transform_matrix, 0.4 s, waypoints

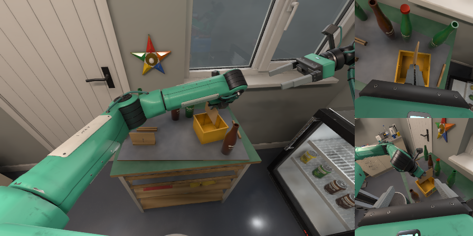R 626 -305 398, 3 87 -49, 99 -9 -11, 110. L 687 -112 209, 45 16 -88, 33 -94 -1, 2. Camera 139 5 629, 73 7 -68, 10 -100 0
right matrix: 0.137 0.990 0.031 0.626 0.480 -0.094 0.872 -0.305 0.867 -0.105 -0.488 0.398; gripper: 0.110
left matrix: 0.830 0.328 0.452 0.687 0.284 -0.945 0.164 -0.112 0.481 -0.008 -0.877 0.209; gripper: 0.002

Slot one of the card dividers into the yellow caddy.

right matrix: 0.137 0.990 0.031 0.626 0.481 -0.094 0.872 -0.304 0.866 -0.105 -0.489 0.398
left matrix: 0.817 0.369 0.444 0.687 0.319 -0.930 0.185 -0.121 0.481 -0.009 -0.877 0.199; gripper: 0.000
